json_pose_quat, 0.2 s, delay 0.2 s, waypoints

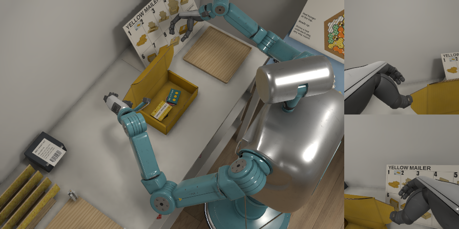R 630 -200 1038, 4 70 -71, 99 -14 -8, 47, tips 15 16 124, 21 78 125, 4 78 125. L 614 199 1061, 24 -58 -78, -97 -21 -14, 43, tips 16 -20 124, 21 -76 125, 4 -79 125. Base. Camera 42 718 2365, 26 -39 -88, -82 -57 1
{"right": {"position": [0.630, -0.200, 1.038], "rotation": [0.273, -0.710, -0.595, -0.261], "gripper": 0.047, "thumb": [0.015, 0.016, 0.124], "index": [0.021, 0.078, 0.125], "middle": [0.004, 0.078, 0.125]}, "left": {"position": [0.614, 0.199, 1.061], "rotation": [0.155, 0.719, -0.610, 0.296], "gripper": 0.043, "thumb": [0.016, -0.020, 0.124], "index": [0.021, -0.076, 0.125], "middle": [0.004, -0.079, 0.125]}, "base": [0.000, 0.000, 0.000]}

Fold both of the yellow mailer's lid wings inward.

{"right": {"thumb": [0.016, 0.016, 0.124], "middle": [0.004, 0.077, 0.125]}, "left": {"position": [0.626, 0.200, 1.044], "rotation": [0.248, 0.719, -0.590, 0.271], "gripper": 0.045, "thumb": [0.016, -0.016, 0.124], "index": [0.021, -0.078, 0.125], "middle": [0.004, -0.078, 0.125]}}
